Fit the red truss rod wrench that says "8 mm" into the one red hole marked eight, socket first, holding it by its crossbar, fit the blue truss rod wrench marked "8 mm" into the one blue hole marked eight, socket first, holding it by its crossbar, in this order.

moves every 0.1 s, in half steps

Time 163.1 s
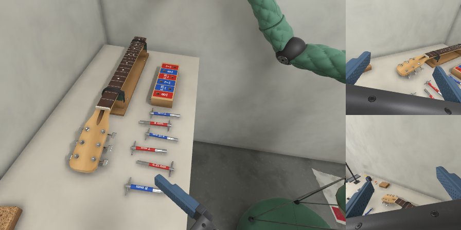C547 R505516431418507443443501582110e640600447 L490570272427514567568509573110e606563133

R504496500 L503496501500500500460
L497494511497498499460
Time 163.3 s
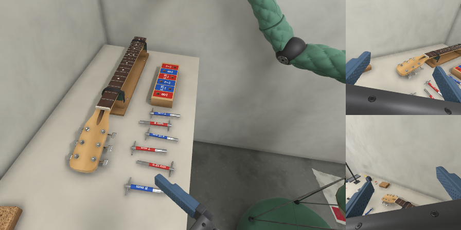C547 R505516431418507444443501582110e640600447 L490570272427514567568509573110e606563133

L490490527489496497460
L479484547483492494500
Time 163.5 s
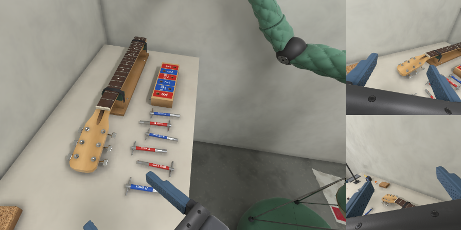C547 R505516431418507444443501582110e640600447 L488569276426519564567512573076e601560135

L471478569476488491471e372426539
L468478580473484490500e351432554
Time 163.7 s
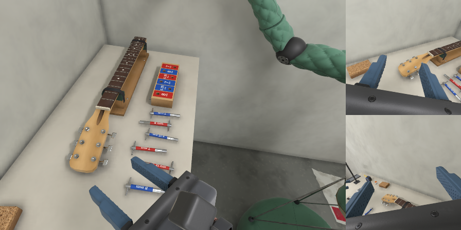C547 R505517431418507444443501582110e640600447 L484567284424527558564517575058e589551138

L471480585471480490500e334446569
L478486583474480488500e332476577
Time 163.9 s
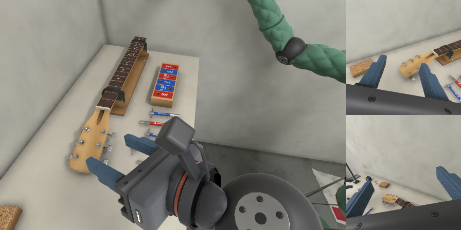C547 R505517431418507443443501582110e640600447 L481565293421537549559523578058e573545145

L484490579478480487500e334502585
L492494572482480490500e342528590
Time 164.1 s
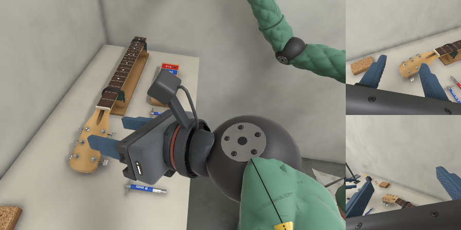C547 R505517431418507443443501582110e640600447 L479565301420544540554526580058e556544154

L499500568485480490500
R503496498 L503506563488480488500
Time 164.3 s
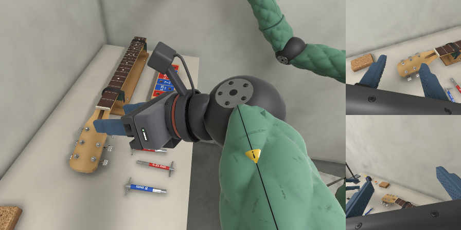C547 R505517431418507444443501582110e640600447 L479566309419549532549528582058e541549164

R503496498 L506508561491480489500
L512512558494480490500
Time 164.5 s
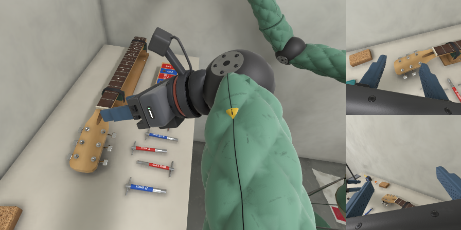C547 R505517431418507444443501582110e640600447 L480567316419554524545529585058e526557175

L516516554494482490500
R506496499 L518520554496480489500
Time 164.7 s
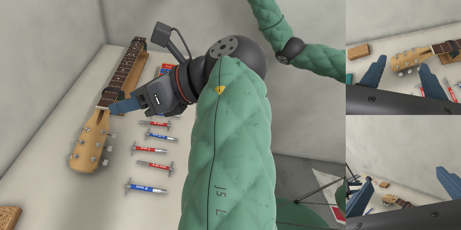C547 R505517431418507443443501582110e640600447 L481569321420558518540528587058e515566187

L527528561499478487500e411596635
R504496500 L538536568501476486500e424566638
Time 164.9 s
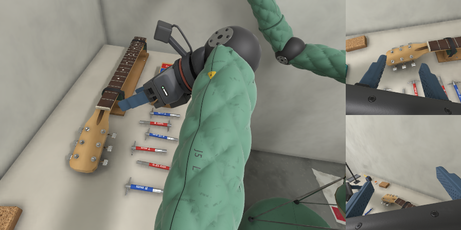C547 R505517431418507443443501582110e640600447 L484573328423562511534526590058e506576201

L539534561503480486500
L534528545503486489500
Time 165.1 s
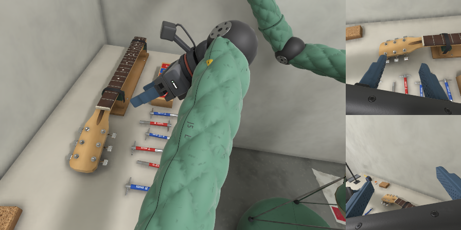C547 R505517431418507443443501582110e640599447 L488577334425566507529524593058e500581214

L530526531504488491500e478514557
R504494495 L530524531506488490500e482488544
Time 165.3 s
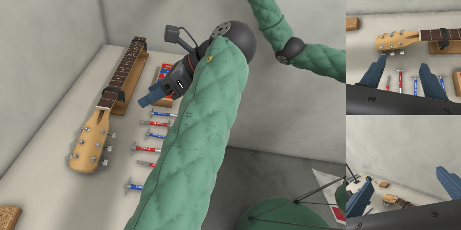C547 R505517431418507444443501582110e640600447 L491580338427568505526521594058e498583220

R503496498 L537534538509486488500e483474545
L553552550511482484500e478480557
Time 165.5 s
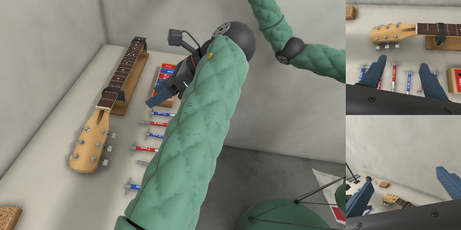C547 R505516431418507444443501582110e640600447 L496585342431572503521517596058e496580225

L564562557514482480500e478498564
R503498501 L567564553517484478500e485504560
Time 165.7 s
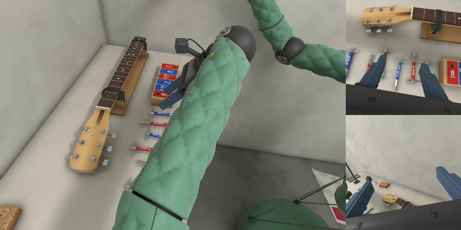C547 R505517431418507443443501582110e640600447 L502592349436577502516510598058e494579232

L562568545515486479500e488510547
L553570534513490483500e494520536
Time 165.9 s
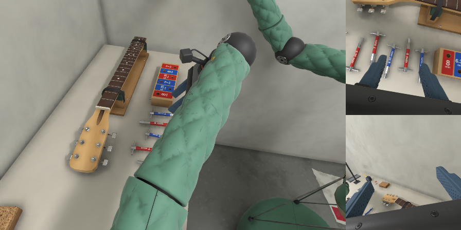C547 R505517431418507443443501582110e640600447 L509600353442581503511504599058e493579237

L536564521510494489500
R503496498 L517552509
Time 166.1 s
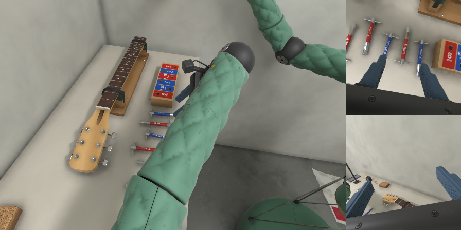C547 R505517431418507443443501582110e640599447 L512607355444583505509500600058e492581239

L505532501
L503510501500500500500
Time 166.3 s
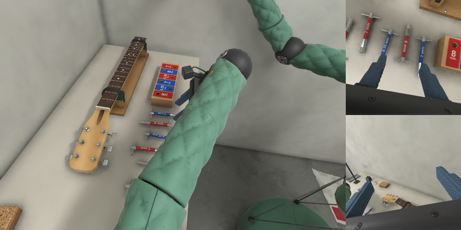C547 R505517431418507444443501582110e640599447 L512611355444583505509500600058e493583239

hold
hold
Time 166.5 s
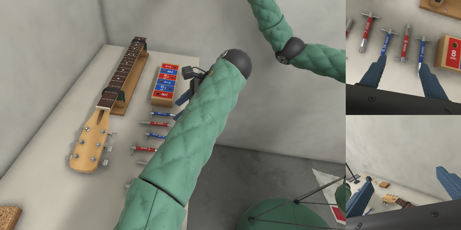C547 R505517431418507444443501582110e640599447 L512611355444583505509500600058e493583239

hold
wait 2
L503492498
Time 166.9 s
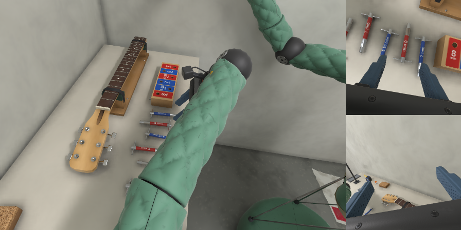C547 R505517431418507444443501582110e640599447 L512610355444583505509500600058e493583239

R504496500
hold
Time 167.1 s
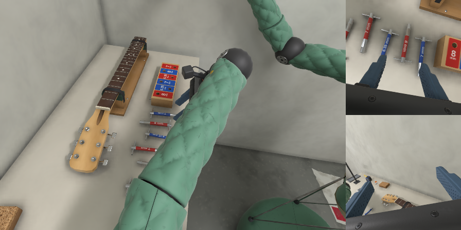C547 R505517431418507443443501582110e640599447 L512610355444583505509500600058e493583239

L504496500
hold
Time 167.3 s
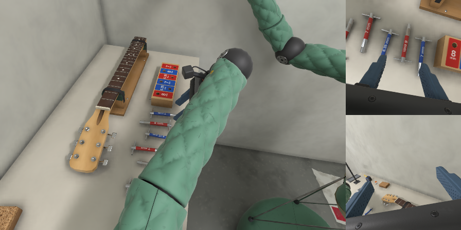C547 R505517431418507443443501582110e640599447 L512610355444583505509500600058e493583239

L502498499
L498518501
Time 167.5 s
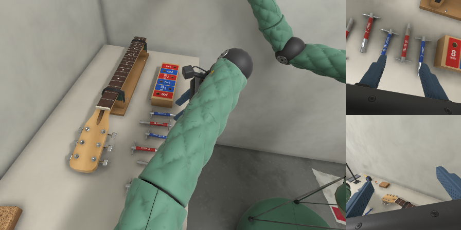C547 R505517431418507443443501582110e640599447 L512610355444583505509500600058e493583239

L493540504500498500500
L490556506
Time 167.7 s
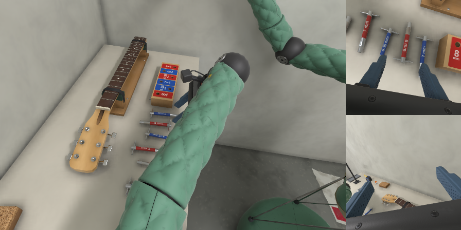C547 R505517431418507443443501582110e640599447 L511615355444583505508500600058e493585238

L489560509
L489550504
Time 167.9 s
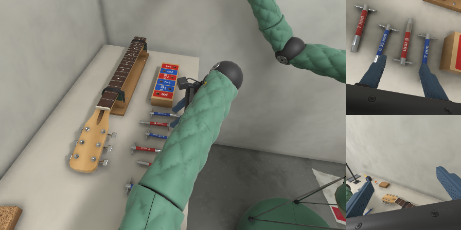C547 R505517431418507443443501582110e640599447 L509621356444583504508500600058e493587238

L489536502
L488526500500498500500
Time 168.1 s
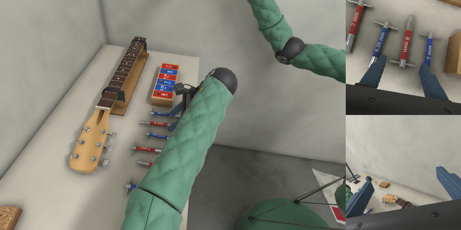C547 R505517431418507443443501582110e640599447 L508626356444583504508500600058e493588237

L489520502
L492512502
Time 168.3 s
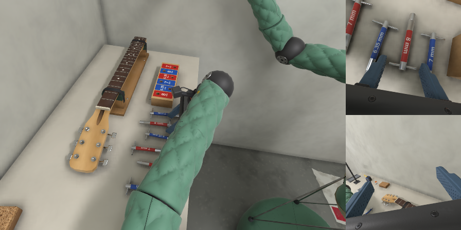C547 R505516431418507443443501582110e640599447 L506629357444583504507500600058e494589237

L496504500
hold
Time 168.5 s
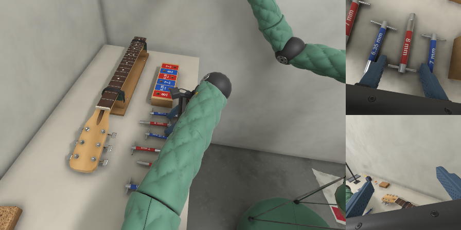C547 R505517431418507443443501582110e640599447 L505630357444583504507500600058e494590237

hold
L503498501500500500497
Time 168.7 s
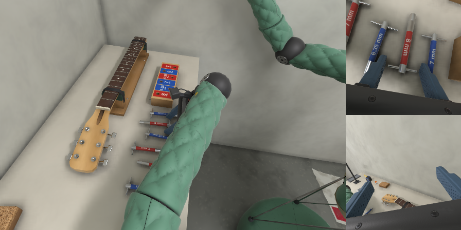C547 R505517431418507443443501582110e640599447 L505630357444583504507500600058e494589237

L503498501
hold
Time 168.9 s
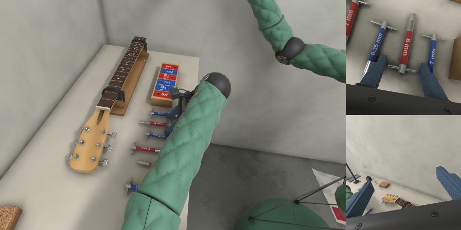C547 R505517431418507443443501582110e640599447 L505630357444583504507500600055e494590237

hold
L504496500500500500497
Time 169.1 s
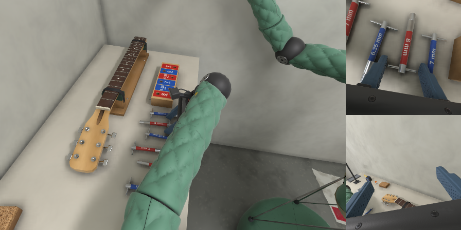C547 R505517431418507443443501582110e640599447 L505630357444583504507500600052e494590237

hold
L502496499501500502497
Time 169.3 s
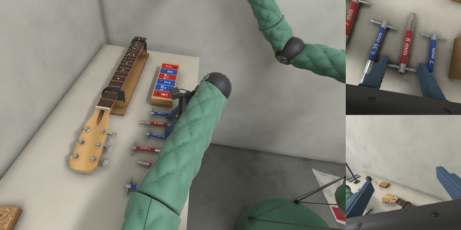C547 R505517431418507443443501582110e640599447 L506630357444583504507500600050e494590237

hold
L502496499500500500497
L503496501
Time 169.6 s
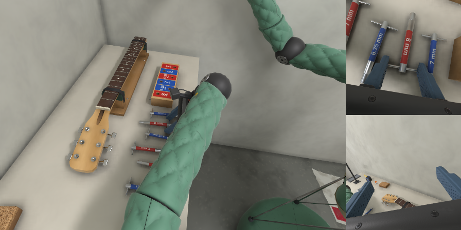C547 R505517431418507443443501582110e640599447 L505630357444583504507500600050e494590236

hold
L503486501501500502500
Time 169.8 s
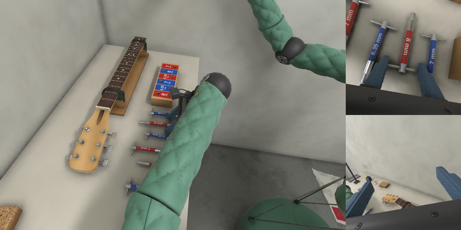C547 R505517431418507443443501582110e640599447 L505630357444583504507500600050e494590237

L500474500500500504500
L493454500500500507500
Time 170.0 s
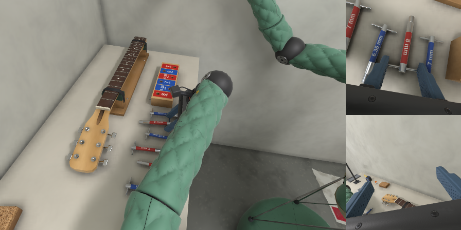C547 R505517431418507443443501582110e640599447 L505627357443582504507500600050e494589237

L484438500501500509500
L473430502501500513500
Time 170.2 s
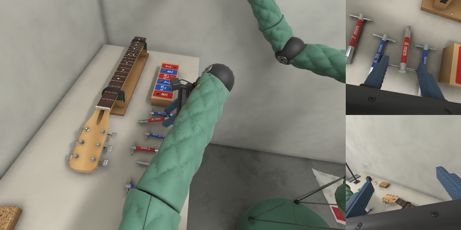C547 R505517431418507443443501582110e640599447 L503620357440580505507500600050e493587237

L466434502501500513500e498480504
L462444502500500512500e497480499
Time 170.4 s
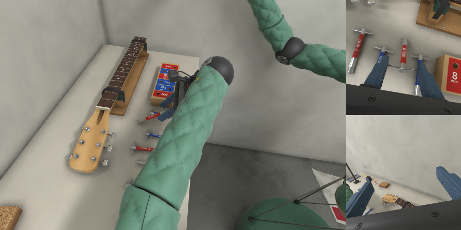C547 R505517431418507444443501582110e640600447 L498613357436577505507500600050e493585237

L464458503501500509500
L479476501500500507500
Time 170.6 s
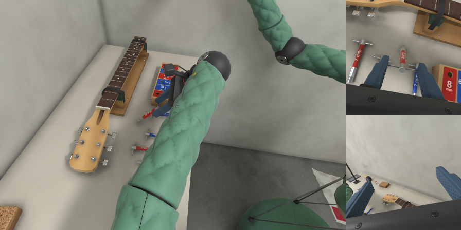C547 R505517431418507443443501582110e640600447 L494610358434575505507500600050e493583236

hold
L502496499
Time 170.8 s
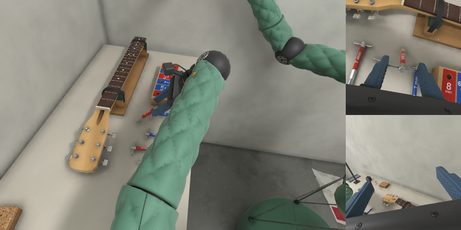C547 R505517431418507443443501582110e640600447 L494609358433574505507500600050e493583236

hold
L503496501500500500490
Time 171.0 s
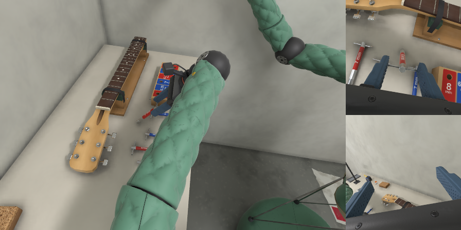C547 R505517431418507443443501582110e640600447 L494609358433574505507500600050e493583236

hold
L504494500
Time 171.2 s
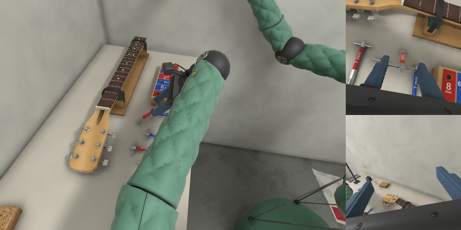C547 R505517431418507443443501582110e640600447 L494609358433575505507500600049e493583236

L504478500
L503460501
